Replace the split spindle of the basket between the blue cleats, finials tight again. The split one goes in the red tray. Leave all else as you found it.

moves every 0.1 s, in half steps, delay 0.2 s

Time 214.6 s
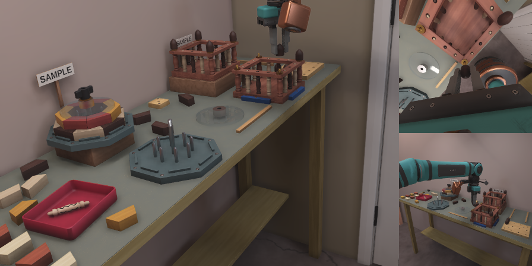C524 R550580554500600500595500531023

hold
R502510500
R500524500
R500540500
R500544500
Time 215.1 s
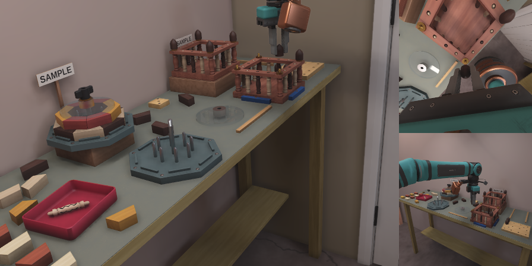C524 R550580553500600500595500531023

R500538500
R502528498
R500520498
R502516498
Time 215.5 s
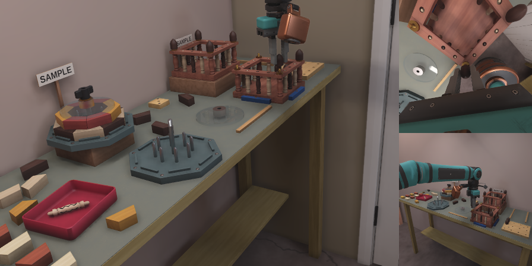C524 R550587553500600500595500531023

hold
R502504500
hold
hold
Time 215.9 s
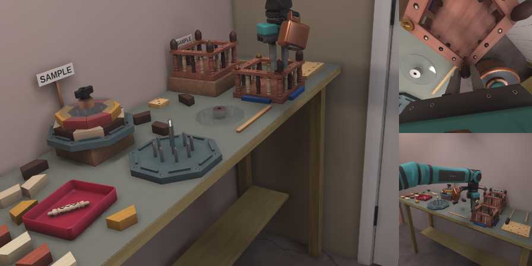C524 R550591553500600500595500531023

hold
R500498498500546500500
R500498498500594500500
R500498498500630500500
R500498498500636500500
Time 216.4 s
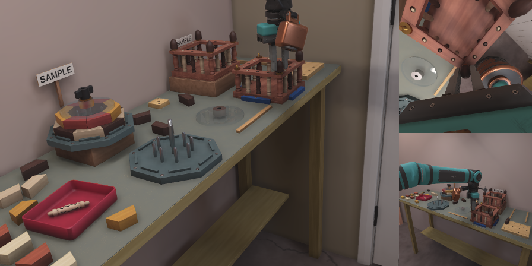C524 R550591553500600500598500518023

R500498498500636500500
R500498498502638500500
R500498498502638500500
R500498500502638500500
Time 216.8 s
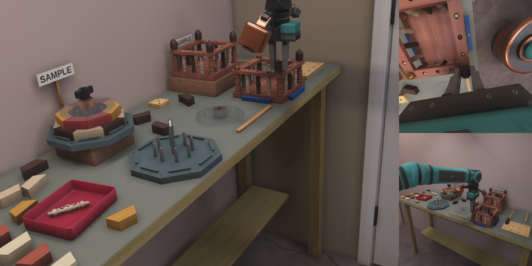C524 R550591553501600500586499449023

R500498500502638502500
R500498500502638502500
R500498500502638500500
R500498500502638500500
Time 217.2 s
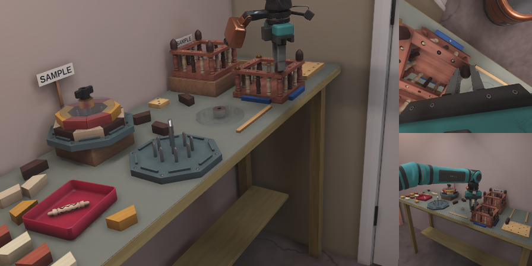C524 R550591553501600499509499400022

R500498500502638500500
R502498500502638500500
R502498500502638500500
R502498498502638500500
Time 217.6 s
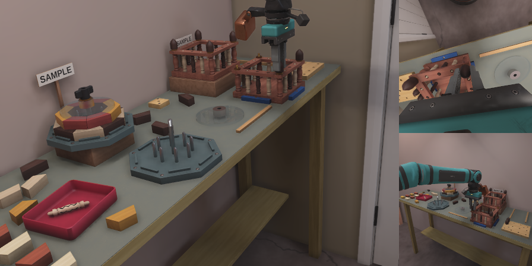C524 R550591553500600499432500426022

R502498498502638500500
R502498498500638500500
R502498498500638500500
R502498498498638500500
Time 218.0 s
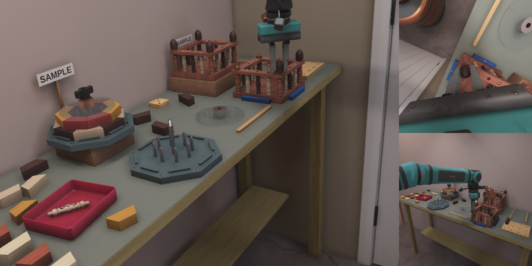C524 R550591553500600500400500501022

R500498498500636500500
R500498500500636500500
R500498500500638500500
R500498500500638500500
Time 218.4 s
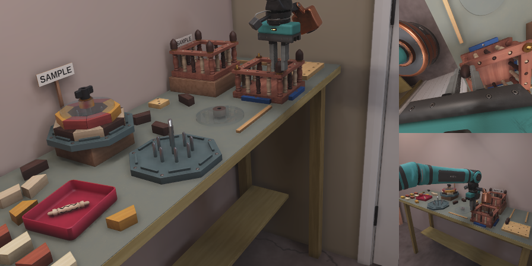C524 R550591553500600500434500575022

R500498500500638500500
R500496500500630500500
R500496500500592502500
hold
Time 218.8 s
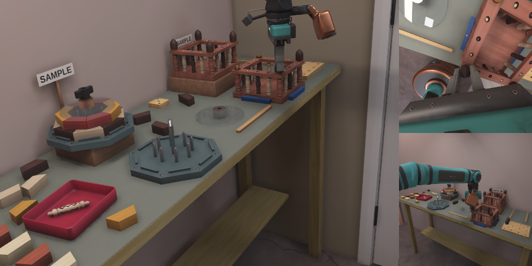C524 R550591553501600501511499599022

R500498500500514502500
hold
hold
R500496500500452500510
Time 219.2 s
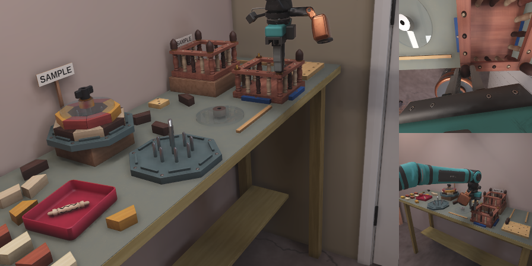C524 R550591553500600500541500591022

R500496500500406500508
R502498498500370500500
R502498498500362500500
R502498498500362500500
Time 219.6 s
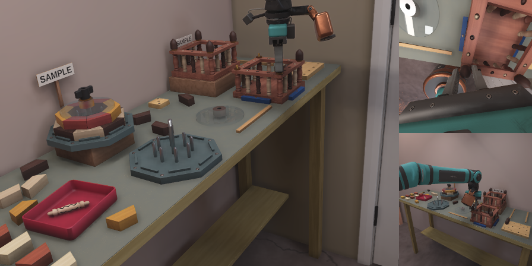C524 R549591554500600500509500600030

R502496498500362500500
R502498498500362500500
R502496498502362500500
R500498498502362502500
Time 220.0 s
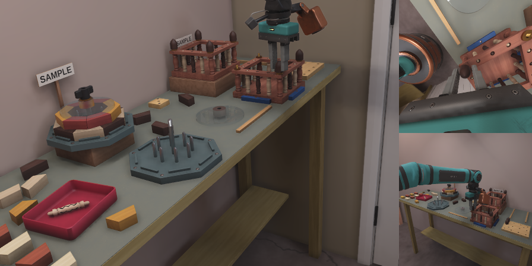C524 R550591553500600500432501573030

R500498498500362502500
R502498498500362500500
R502498500500362500500
R502496498500362500500
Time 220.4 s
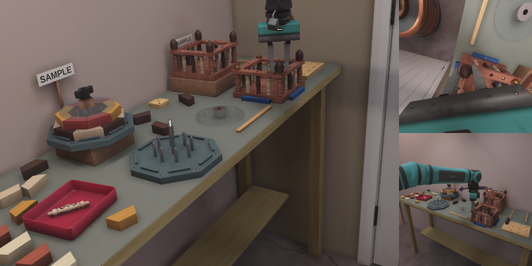C524 R550591553500600500400500498030

R502496498500362502500
R502498498500362502500
R502498498500362502500
R500498500500364500500
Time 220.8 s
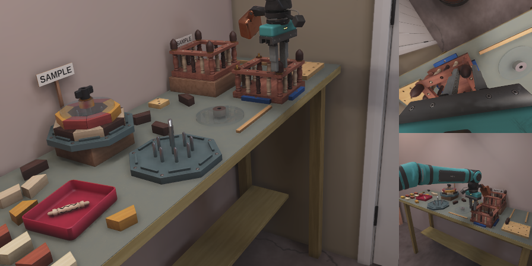C524 R550591553500600500435500424030

R500498500500364500500
R500498500500362500500
R502498498500362500500
R502496498500362500500
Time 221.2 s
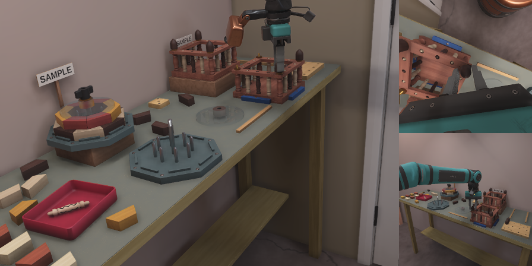C524 R550591553500600500512500401030

R502498498500362500500
R500498498498362500500
R500498498498370500500
R500498498500410500500
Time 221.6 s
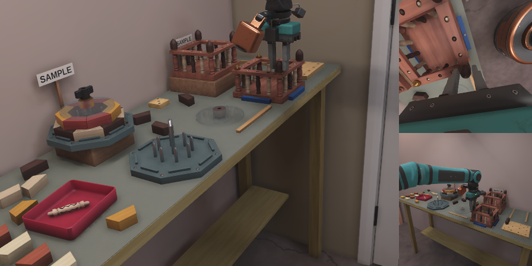C524 R550591553500600501582500443030

R502498500500454500500
hold
hold
hold
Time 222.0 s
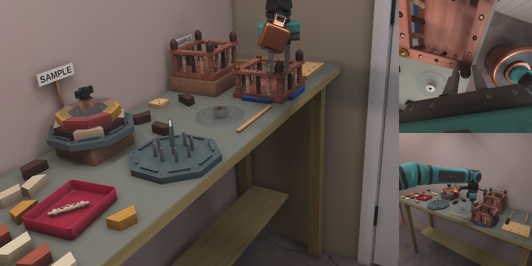C524 R550591553500600500599500490030

R502496498500546500470
R502496498500594500500
R500498498500630500500
R500498498500638500500
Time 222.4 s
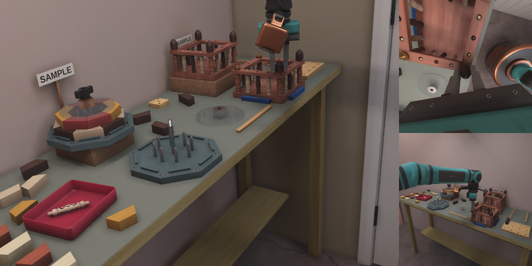C524 R550591553500600500597500477023

R500498498500638500500
R500498498500638500500
R500498498500638500500
R500498498502638500500
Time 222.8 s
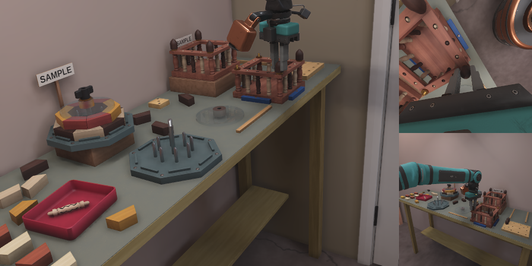C524 R550591553500600500549500413023

R500498500502638500500
R500498500502638500500
R500498500502638500500
R500498500502638500500
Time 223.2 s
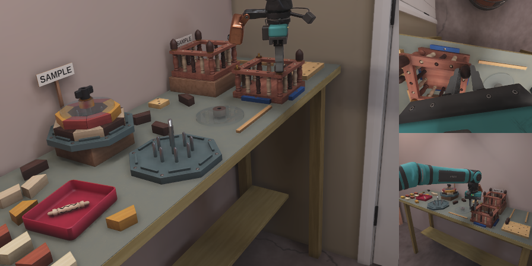C524 R550591553500600500468500405023

R500498500502638500500
R500498500502638500500
R500498502500638500500
R500498502500636500500
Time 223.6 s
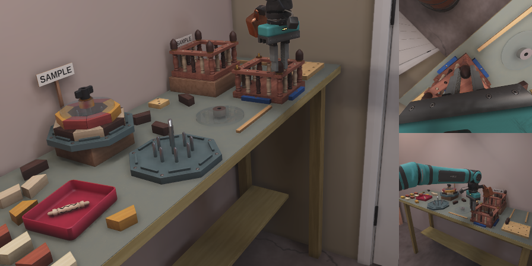C524 R550591553500600500408500460023

R502498502500636498500
R500498500500638498500
R502498500500638498500
R500498500500638500500
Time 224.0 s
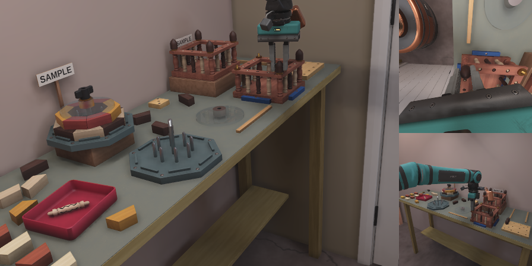C524 R550591553500600500409500541023

R502498500500638500500
R502498498500638500500
R502498498500638500500
R502498498500630500500
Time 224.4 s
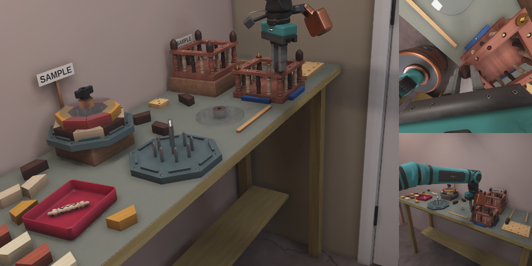C524 R550591553500600500470500595023

R502498498500592500500
hold
hold
R502498498500502500500
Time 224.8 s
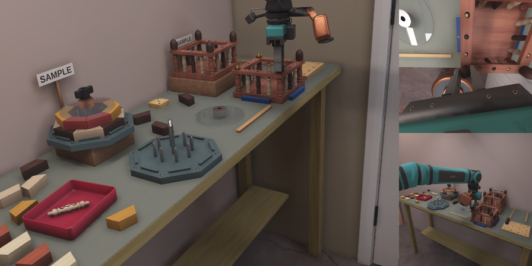C524 R550592553500600500538500593023

hold
hold
R502498498500454500510
R500498498500406500508
R500498498500370500500
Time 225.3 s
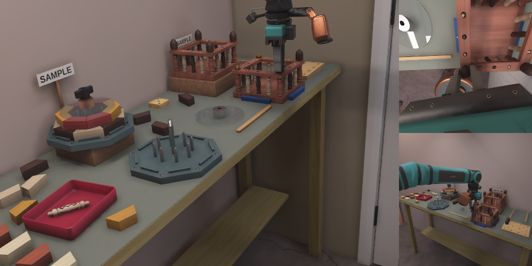C524 R550592553500600500540500592023

R500496498500362500500
R502496498500362500500
R502496498500362500500
R502498498502362500500
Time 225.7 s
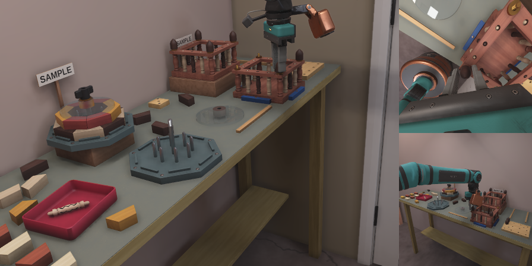C524 R550591553500600500467500594031

R502498498502362500500
R502498498502362500500
R500498498500364500500
R500498500500364500500
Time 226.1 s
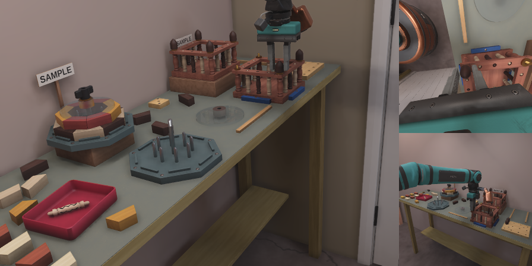C524 R550591553500600500412500548031

R500498498500362500500
R502496498500362502500
R502496498500362502500
R502498500500362502500
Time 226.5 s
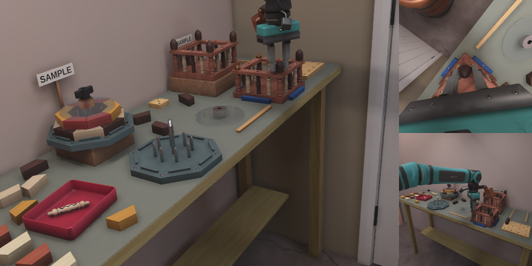C524 R549592553501600500409501458031

R502498500500362500500
R502498498500362500500
R502498498500362500500
R502498498500362500500
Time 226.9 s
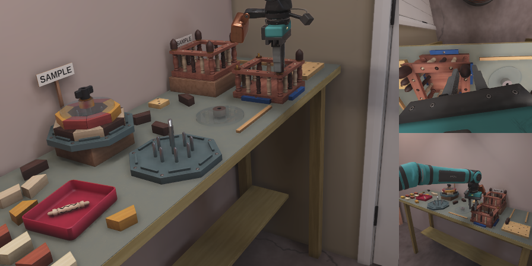C524 R550591553500600500471500404031

R500498498500362500500
R500498498500362500500
R500498498498362500500
R502498500498364500500
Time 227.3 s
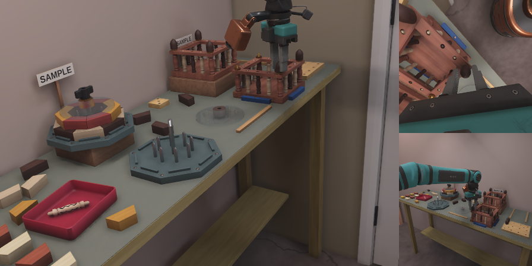C524 R550591553500600501552500414031

R502498500498370500500
R502496500500410500500
R502496498500454500500
hold
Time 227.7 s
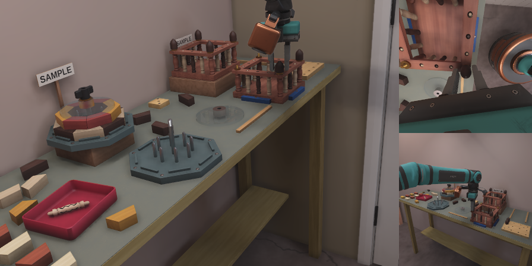C524 R550592553500600500598500478031

R500498498500498500500
hold
hold
R502498498500546500469
R502498498500594500500
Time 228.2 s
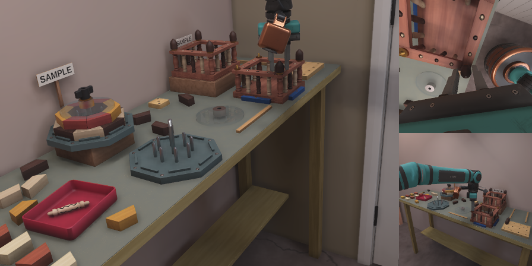C524 R550591553500600500600500490031

R502498498500630500500
R500498500500638500500
R500498500500638500500
R500498500500638500500
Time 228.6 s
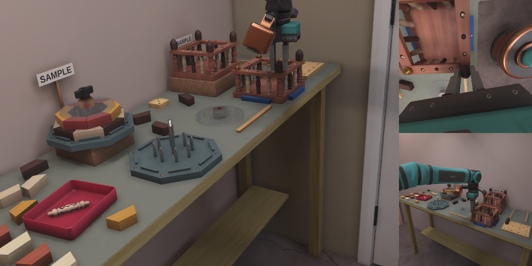C524 R550592553500600500586500449022

R502498500502638500500
R502498500502638500500
R500498500502638500500
R500498500502638500500
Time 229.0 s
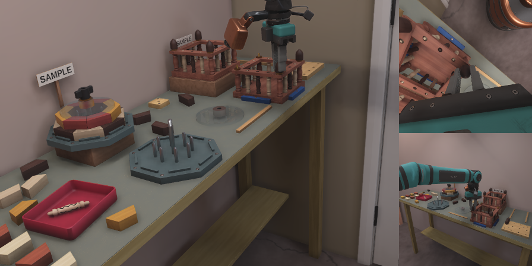C524 R550592553500600500520499402022

R500498500502638500500
R500498500502638500500
R502498500502638500500
R502498500502638500500
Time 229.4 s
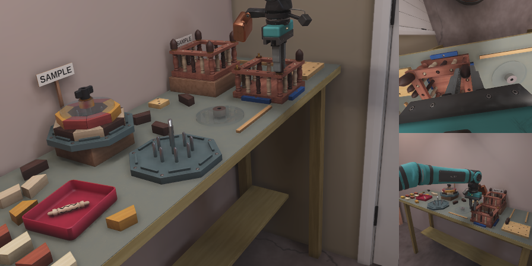C524 R550592553500600499440500420022

R502498500502638500500
R500498500500638500500
R500498500500636500500
R500498500500636500500
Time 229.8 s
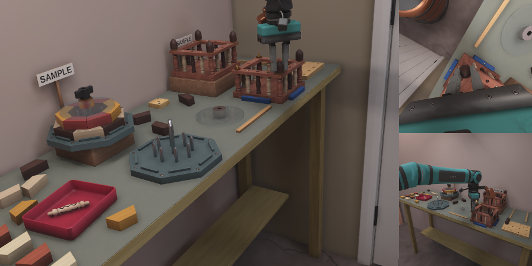C524 R550592553500600500400500491022

R502498500500638498500
R502498500500638498500
R502498500500638500500
R500498500500638500500
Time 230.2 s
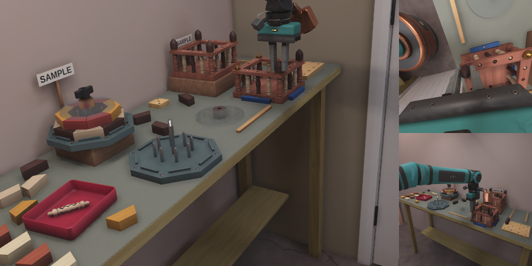C524 R550592553499600500419500559022

R500498500500638500500
R500498498500630500500
R500498498500592500500
hold
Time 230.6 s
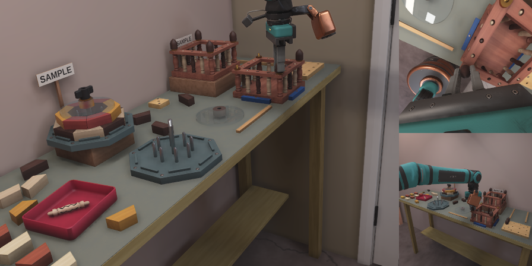C524 R550592553500600500501500600022

hold
R502498500500502500500
hold
R502498500500492500510
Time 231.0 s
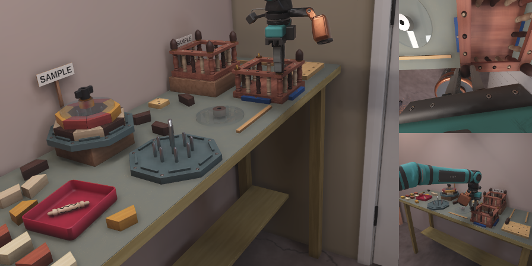C524 R550592553500600500540500592022

R500498500500454500508
R500498498500408500500
R500496498500376500500
R502496498500364500500
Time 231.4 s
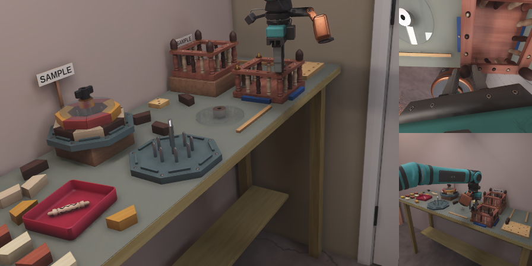C524 R550592554500600500527500596030

R502496498502362500500
R502498498502362500500
R502498498502362500500
R502498498500362500500
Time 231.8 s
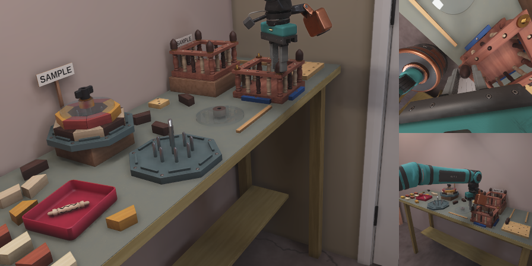C524 R550592553500600500448500586030

R502498498500362500500
R500498498500362500500
R500498498500362500500
R500498498500362500500
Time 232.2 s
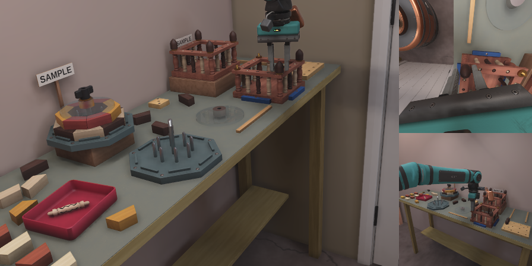C524 R550592553500600500402500519030

R502498498500362502500
R502496498500364502500
R502496500500364502500
R502498500500362500500
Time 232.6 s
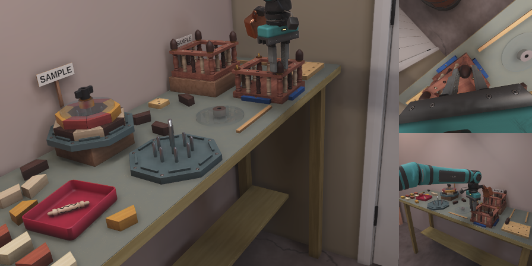C524 R550592553500600500420500440030

R502498500500362500500
R502498498500362500500
R502496498500362500500
R500498498500362500500
